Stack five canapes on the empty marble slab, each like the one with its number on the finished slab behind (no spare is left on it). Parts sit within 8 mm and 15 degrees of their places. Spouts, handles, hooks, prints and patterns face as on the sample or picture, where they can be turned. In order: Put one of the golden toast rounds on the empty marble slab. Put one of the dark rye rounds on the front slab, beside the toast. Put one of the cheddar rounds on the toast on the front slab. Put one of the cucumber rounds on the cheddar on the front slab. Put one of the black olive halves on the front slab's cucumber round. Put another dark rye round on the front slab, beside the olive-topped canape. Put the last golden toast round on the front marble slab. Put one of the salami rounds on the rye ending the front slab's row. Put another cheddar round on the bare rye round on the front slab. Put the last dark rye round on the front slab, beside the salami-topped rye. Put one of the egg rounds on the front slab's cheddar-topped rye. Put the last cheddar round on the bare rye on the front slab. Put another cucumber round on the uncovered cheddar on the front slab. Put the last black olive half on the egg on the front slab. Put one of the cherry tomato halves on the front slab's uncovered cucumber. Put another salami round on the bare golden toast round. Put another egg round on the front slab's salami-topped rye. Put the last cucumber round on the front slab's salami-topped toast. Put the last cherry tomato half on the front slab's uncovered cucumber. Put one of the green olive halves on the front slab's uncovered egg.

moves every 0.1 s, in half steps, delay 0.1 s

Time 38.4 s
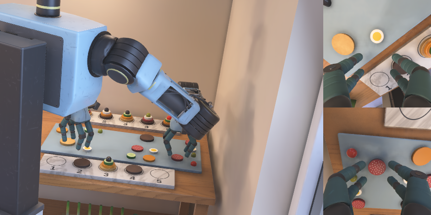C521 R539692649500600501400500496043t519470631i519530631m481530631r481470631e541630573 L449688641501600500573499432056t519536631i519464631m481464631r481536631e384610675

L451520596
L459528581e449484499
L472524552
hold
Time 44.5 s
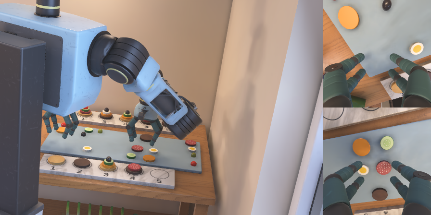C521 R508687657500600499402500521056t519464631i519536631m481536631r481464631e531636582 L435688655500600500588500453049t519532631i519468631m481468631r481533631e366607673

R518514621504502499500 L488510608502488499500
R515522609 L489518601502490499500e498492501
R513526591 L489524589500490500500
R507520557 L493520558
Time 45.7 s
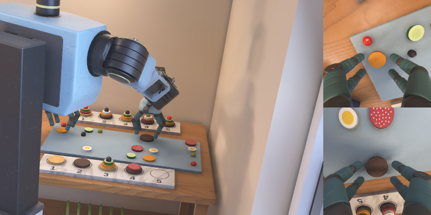C521 R511692684500600500402500522055t519464631i519536631m481536631r481464631e514625608 L432692680501600500592499462048t519532631i519468631m481468631r481532631e363604673

R499532496t500503500i500496500m500496500r500504500 L499532498t500489500i500512500m500511500r500488500
R499520496t500505500i500495500m500495500r500505500 L501520497t500498499i500504499m500504499r500496499
Rt500505500 Lt500498500i500503500m500503500r500497500
Rt500502500i500499500m500499500r500502500 L499502498t500498499i500503499m500503499r500497499
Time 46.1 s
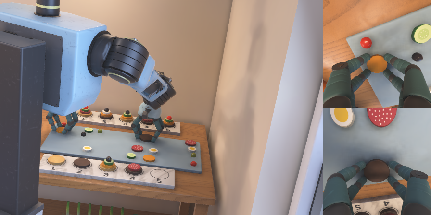C521 R511697684500600500402500522041t519472631i519529631m481529631r481471631e512625608 L432697680501600500592500462025t519521631i519479631m481479631r481521630e364607673

Rt500502499i500496499m500496499r500504499
Lt500498500
Rt500502500i500496500 L501502497
Ri500496500 Lr500498500
R502496495
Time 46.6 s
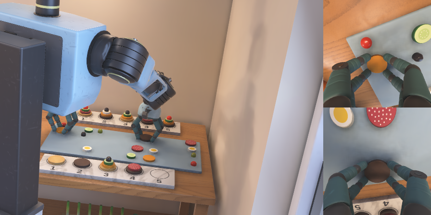C521 R511697684500600500402500522038t519473631i519528631m481527631r481473631e512625608 L432697680501600500592500462023t519519631i519480630m481480630r481520630e364607673

R504490492
R505476479 L501496497
R507464461 L502488493
R512460432 L507474483500498500500
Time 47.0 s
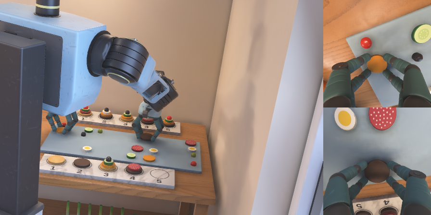C521 R512694681500600500402500522037t519473631i519527631m481527631r481473631e516627605 L432697680501600500592499462023t519519631i519480630m481480630r481520631e364606673

R517462405 L513460466501496502500
R519470387 L527454437501496502500
R521478380 L538456415500494500500
R523486379 L544464402500494500500
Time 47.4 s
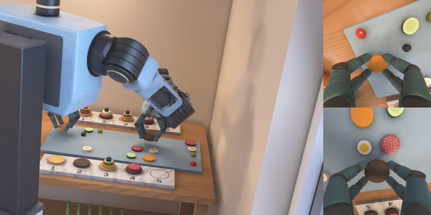C521 R515688664501600501402500522037t519473631i519527631m481527631r481473631e529634588 L436690671500600500593500464023t519519631i519480630m481480630r481520631e365605673

R523492379 L546474397500494500500
R521496380 L547482394500494500500e563512510
R521500380 L546488390498494501500
R521506380 L546492390498494501500
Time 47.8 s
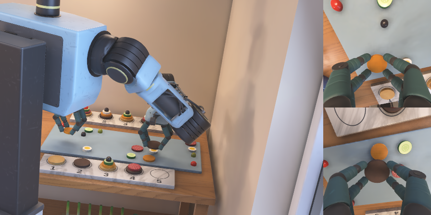C521 R518687644500600501402500522037t519473631i519527631m481527631r481473631e538635570 L444686653500600501595500468023t519519631i519480630m481480630r481520631e375607675

R522512382 L546498390498494501500
R521522384 L546504390499494498500
R519528391 L547510392499494498500
R513534412 L545518393499494498500
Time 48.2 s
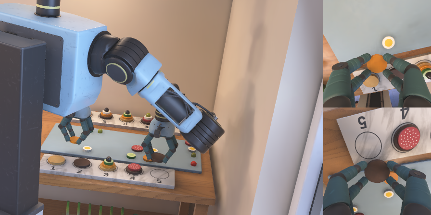C521 R522690627500600501402500522037t519473631i519527631m481527631r481473631e543632555 L452686637500600500596500471023t519519631i519480630m481480630r481520631e386611674

R510534437 L541526401500494500500
R504528464 L533532420499494498500
R501520485 L521534446
L511528471499496498500
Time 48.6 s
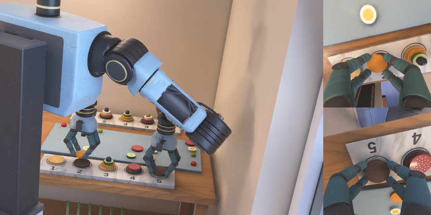C521 R524696616500600500402500522037t519473631i519527631m481527631r481473631e545628544 L459692620500600500597500474023t519519631i519480630m481480630r481520631e402620668

R496504499 L502520487
L498510494
hold
hold
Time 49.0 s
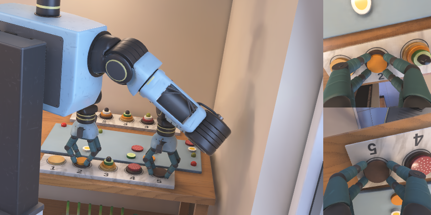C521 R524696617500600500402500522037t519473631i519526631m481527631r481473631e545628544 L460694618500600500597500475023t519519631i519480630m481480630r481520631e403622666

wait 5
Rt500501500i500499500m500499500r500501500 Lt500499500i500501500m500501500r500499500
R497496499t500499500i500499500m500499500r500499500 L496498501t500499500i500499500m500501500r500499500
R497490499t500498500i500502500m500502500r500498500 L496490501t500502500i500498500m500498500r500502500
R496480501t500496500i500505500m500505500r500496500 L497480503t500505500i500496500m500496500r500505500
R492466513t500496500r500496500 L497470516t500511500i500491500m500490500r500511500
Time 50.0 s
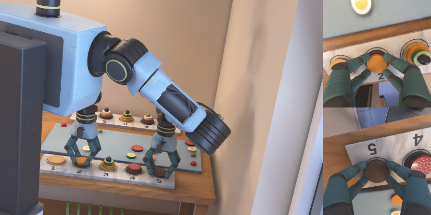C521 R524696616500600500402500522039t519472631i519527631m481527631r481472631e545628544 L460694618500600500597500475025t519520631i519479631m481479631r481520631e403622667

R487456528i500505500 L498464535r500509500
R478460552t500498500i500503500 L498472554500494500500m500494500
R472470571 L498484566500486500500r500502500
R466486584m500501500 L498496573500480500500
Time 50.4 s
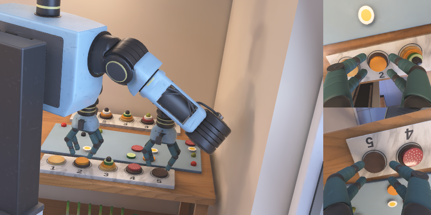C521 R521689622500600500402500522048t519468631i519532631m481532631r481468631e544630551 L460688625500600500597500477044t519530631i519471631m481470631r481530631e399618670

R465498587 L499506575500476500500
R466514582 L498520571500476500500
R469526573 L498528560500478500500
R479522548 L497524539500484500500
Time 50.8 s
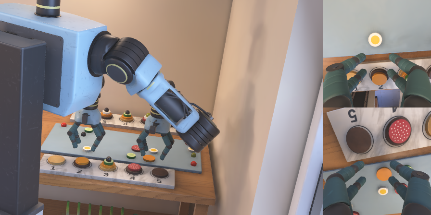C521 R517689635500600500402500522049t519467631i519533631m481532631r481468631e540635562 L460689636500600500599500489045t519531631i519470631m481470631r481530631e394617671

hold
hold
L499500498502500499500
R499500496
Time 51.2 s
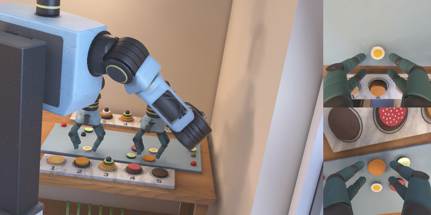C521 R514692642500600500402500522049t519467631i519533631m481532631r481468631e537637568 L460692641500600500600500496045t519531631i519470631m481470631r481530631e392617671

hold
hold
R497516499t500506500i500494500m500495500r500506500 L497516499t500494500i500504500m500505500r500495500
R497532499t500512500i500488500m500488500r500512500 L497530499t500490500m500510500
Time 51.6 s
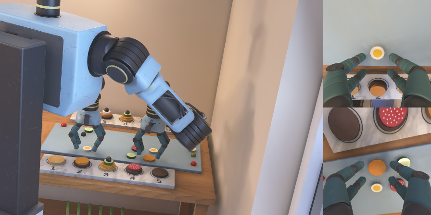C521 R514692642500600500402500522049t519467631i519533631m481532631r481468631e537637568 L460692641500600500600500496045t519531631i519470631m481470631r481530631e392617671

R497532499t500512500i500488500 L497530499t500495500i500504500m500504500r500495500
R497520499t500501500i500498500m500498500r500502500 L500520500t500495500i500504500m500504500r500495500
Rt500502499i500496499m500496499r500504499 Li500504500m500503500r500495500
Rt500501500i500498500m500499500r500501500 Li500504500r500496500
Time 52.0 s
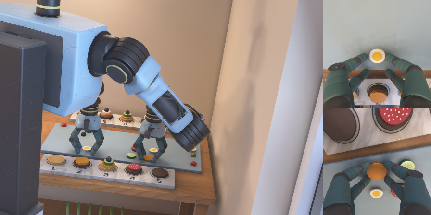C521 R514697642500600500402500522028t519478631i519522631m481523631r481477631e536638568 L460697641500600500600500495031t519522631i519475631m481477631r481524631e393619670

Rt500504500i500496500m500496500r500504500 Li500501500m500501500r500499500
Rm500498500 Lt500497499i500503499m500503499r500497499
Rm500498500
Rt500502499i500496499m500498499r500503499
L497496499m500501500
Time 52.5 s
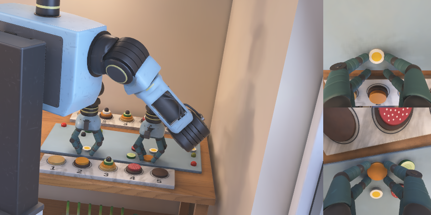C521 R514697642500600500402500522024t519480631i519521631m481521631r481480631e536638568 L460697641500600500600500495028t519521631i519477630m481480630r481520630e393619670

L497488497
R499496498m500498500r500502500 L497470491500504500500
R501488496 L496452478500508500500
R504470488 L497444456500512500500
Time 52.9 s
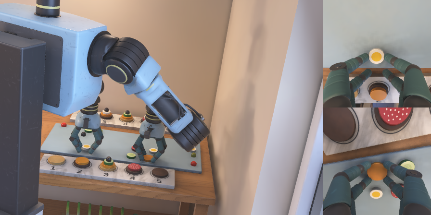C521 R514697642500600500402500522023t519481630i519520631m481521630r481480631e536638568 L460694640500600500600500494028t519520631i519477630m481481630r481520630e393619671

R508454476 L497444437500514500500e525482504
R514448457r500502499 L495458419500516500500
R519454440 L494474411500516500500
R525468427 L494496406500516500500
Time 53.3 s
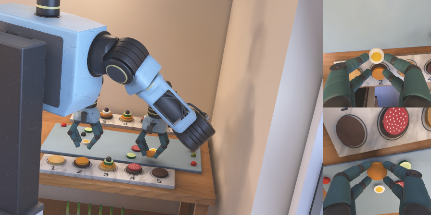C521 R516690637500600501402500522023t519480630i519520631m481521631r481480631e538636565 L459686630501600501599499486028t519520631i519477630m481481630r481520630e396616671

R529482420 L496516410498514501500
R529502420 L494530430498514501500
R526518423 L495538451498512501500
R519532440 L495532474500508500500
